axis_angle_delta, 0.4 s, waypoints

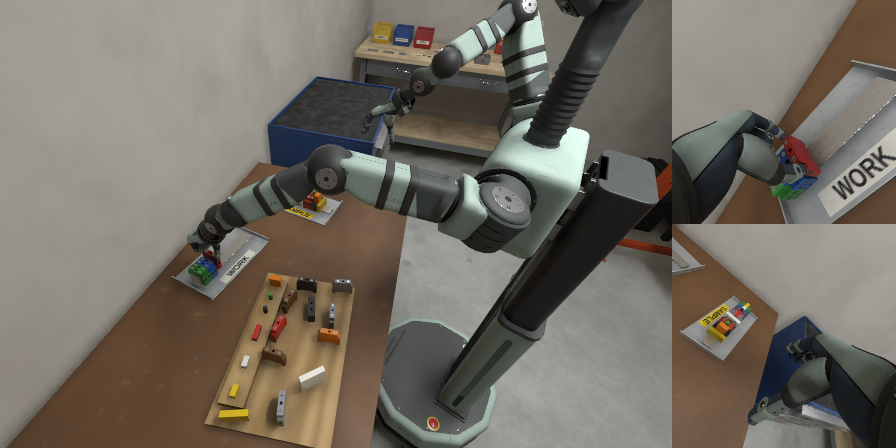R 460 -87 278, 0 0 -100, 100 0 0, 81, tips 13 -10 103, 18 89 104, 3 89 105, -11 90 102. L 657 436 66, -1 -1 -100, -99 -15 1, 24, tips 11 -14 105, 13 -63 105, 5 -38 53, -9 -37 46. Base. Camera 72 726 718, 40 -62 -68, -82 -58 5

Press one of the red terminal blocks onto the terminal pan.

right position: 0.0 0.1 0.0
left position: -0.1 0.8 -0.7; rotation: -0.92 -0.14 -0.36 2.8; gripper: 0.9; thumb: 0.2 -1.3 -0.2; index: 0.1 1.3 -0.3; middle: 0.0 0.0 0.0; ring: 0.0 0.0 0.0
base: 0.0 0.0 0.0
